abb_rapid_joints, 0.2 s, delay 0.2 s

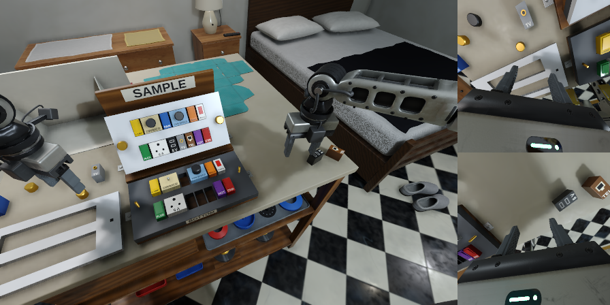R joints 76 51 -89 93 -99 81 44, 469 -262 82, 0 0 -100, -3 -100 0, 62. L joints 87 66 -98 105 86 -79 16, 419 320 116, 0 -1 -100, -39 -92 1, 62. Torso joints 435. Base. Head -8 48. Camera 118 -11 506, 66 -9 -75, -14 -99 0
T_ROB_R: MoveAbsJ [75.9,50.9,-88.6,93.0,-99.4,80.8,44.2], vmax, fine, tool0;
T_ROB_R: g_MoveTo 62.0;
T_ROB_L: MoveAbsJ [86.8,66.0,-98.3,105.1,86.1,-79.4,16.4], vmax, fine, tool0;
T_ROB_L: g_MoveTo 62.3;
Set_torso [435.1];
Set_base [0.0,0.0,0.0];
Set_head [-8.0,48.3];

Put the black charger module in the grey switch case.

T_ROB_R: MoveAbsJ [75.5,54.4,-88.5,83.9,-97.2,78.9,7.0], vmax, fine, tool0;
